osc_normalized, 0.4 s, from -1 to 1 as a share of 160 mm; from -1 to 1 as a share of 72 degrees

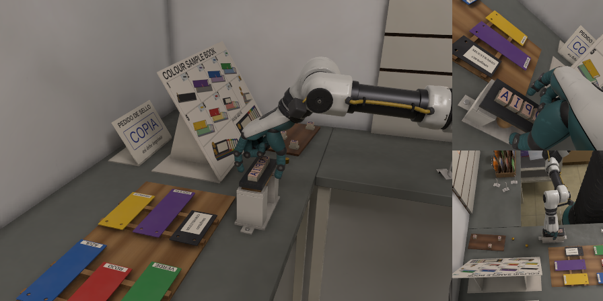R 456 -473 99, 1 2 -100, 100 2 1, 43, tips 15 7 124, 15 87 125, 6 44 68, -10 41 59, -22 40 54. Base. Camera 230 265 496, 34 -84 -42, -93 -37 -1

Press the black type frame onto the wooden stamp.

[-0.015, 0.016, 0.154, -0.012, 0.020, 0.000, 0.14, 0.000, 0.006, -0.001, -0.001, -0.010, 0.004, 0.000, -0.002, 0.024, 0.001, -0.004, 0.021, 0.000, -0.004, 0.021, 0.000, 0.000, 0.000]
